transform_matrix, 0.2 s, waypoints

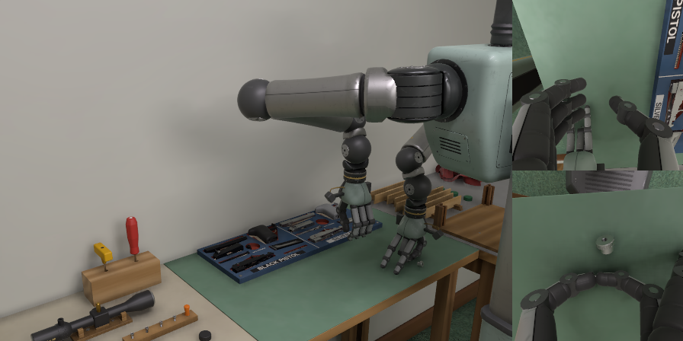R 293 -32 0, 0 0 -100, -20 98 0, 0, tips 0 -11 128, 23 100 132, 0 5 130, -23 100 131. L 316 176 135, 0 0 -100, 100 0 0, 29, tips 0 24 145, 23 -23 146, 0 -23 147, -23 -23 147. Base. Camera -702 999 739, 84 -44 -32, -46 -89 0
right matrix: -0.980 -0.198 -0.004 0.293 -0.198 0.980 -0.004 -0.032 0.005 -0.003 -1.000 0.000; gripper: 0.000; thumb: 0.000 -0.011 0.128; index: 0.023 0.100 0.132; middle: 0.000 0.005 0.130; ring: -0.023 0.100 0.131
left matrix: -0.005 1.000 -0.002 0.316 1.000 0.005 -0.004 0.176 -0.004 -0.002 -1.000 0.135; gripper: 0.029; thumb: 0.000 0.024 0.145; index: 0.023 -0.023 0.146; middle: 0.000 -0.023 0.147; ring: -0.023 -0.023 0.147
base: 0.000 0.000 0.000

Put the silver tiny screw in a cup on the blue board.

right matrix: -0.980 -0.199 -0.002 0.293 -0.199 0.980 -0.011 -0.033 0.004 -0.011 -1.000 0.006; thumb: 0.000 -0.008 0.127; index: 0.023 0.093 0.137; middle: 0.000 0.002 0.128; ring: -0.023 0.094 0.136
left matrix: -0.005 1.000 -0.002 0.317 1.000 0.005 -0.002 0.176 -0.002 -0.002 -1.000 0.135; gripper: 0.030; thumb: 0.000 0.025 0.145
